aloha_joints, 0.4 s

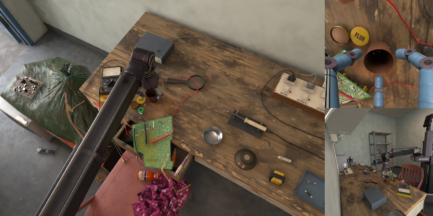R joints -54 269 269 0 -90 49, 624 790 61, 0 0 -100, 100 8 0, 69, tips 0 -43 147, 37 22 147, -36 21 147. Torso joints 607. Camera 631 169 1059, 2 47 -88, 97 -22 -10
[-0.942, 0.269, 0.269, 0.000, -1.573, 0.857, 0.48, 0.000, -0.043, 0.147, 0.037, 0.022, 0.147, -0.036, 0.021, 0.147, 0.607]

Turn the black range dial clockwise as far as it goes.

[-0.942, 0.269, 0.269, 0.000, -1.573, 0.857, 0.49, 0.000, -0.043, 0.147, 0.036, 0.022, 0.147, -0.036, 0.021, 0.146, 0.623]
